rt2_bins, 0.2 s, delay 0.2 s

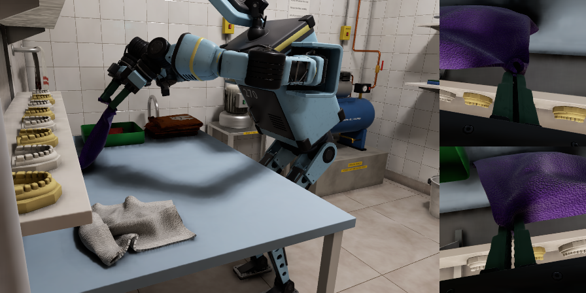R 701 -59 959, 65 8 -76, -13 99 0, 6. L 703 116 963, 66 -24 -72, 34 94 0, 3. Base. Camera 885 1126 1129, -45 -85 -28, -89 46 3

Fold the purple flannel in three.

0 124 125 151 128 128 128 238 123 131 151 127 128 132 253 128 128 128
